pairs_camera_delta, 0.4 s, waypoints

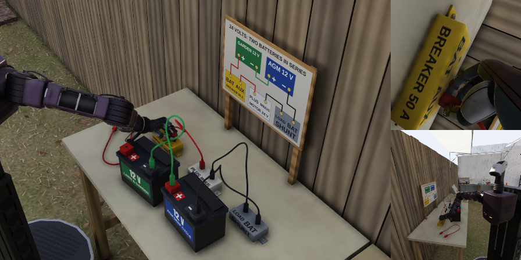R -86 26 1907, 84 54 4, 30 -52 80, 11, tips 12 25 104, 22 49 105, 3 47 104, -9 36 47, -18 35 43. Base. Camera 2115, 0 -76 -65

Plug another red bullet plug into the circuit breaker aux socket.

position x=+0 y=+4 z=+2 rotation rx=-0.8 ry=-0.8 rz=+0.6 grip=-10 thumb thumb_x=+6 thumb_y=+37 thumb_z=-19 index index_x=-5 index_y=-17 index_z=-8 middle middle_x=+1 middle_y=-17 middle_z=-9 ring ring_x=+0 ring_y=+0 ring_z=+0 little little_x=+0 little_y=+0 little_z=+0 | base forward=+0 left=+0 turn_left=+0.0
